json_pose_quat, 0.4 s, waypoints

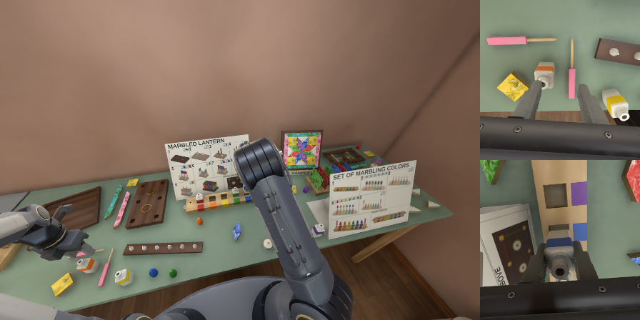R 544 -156 95, -1 0 -100, -100 0 1, 31. L 357 476 123, 0 0 -100, -10 -99 0, 47. Base. Camera 55 -16 734, 72 -16 -67, -21 -98 0
{"right": {"position": [0.544, -0.156, 0.095], "rotation": [0.002, 0.706, -0.709, -0.003], "gripper": 0.031}, "left": {"position": [0.357, 0.476, 0.123], "rotation": [0.002, 0.999, -0.053, 0.000], "gripper": 0.047}, "base": [0.000, 0.000, 0.000]}

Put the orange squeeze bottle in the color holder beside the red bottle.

{"right": {"gripper": 0.026}, "left": {"position": [0.347, 0.508, 0.123], "rotation": [0.002, 1.000, -0.014, 0.000]}}
